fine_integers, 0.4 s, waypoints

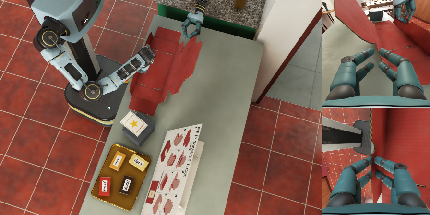R 354 -17 58, -30 7 -95, 94 18 -29, 0, tips 18 -10 131, 19 3 128, -19 4 129, -19 -9 131. L 509 258 80, 4 -93 -37, -99 0 -12, 9, tips 19 13 131, 19 -12 131, -19 -13 131, -19 13 131. Base. Camera 834 -701 1685, -16 31 -94, 89 45 0
35370,-1709,5839,-18333,-21849,2073,0,1842,-1028,13088,1857,262,12830,-1857,395,12872,-1857,-866,13140,50907,25784,8011,14413,-15661,11122,931,1858,1319,13092,1857,-1233,13078,-1857,-1305,13103,-1857,1316,13075,0,0,0

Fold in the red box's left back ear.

35344,-1827,5249,-18465,-21844,2008,37,1853,1079,11966,1857,-1946,11428,-1857,-2184,11293,-1857,2236,11114,51370,26250,6799,12474,-19490,11305,973,1858,1385,13082,1857,-1264,13127,-1857,-1273,13089,-1857,1310,13152,-3,-42,0
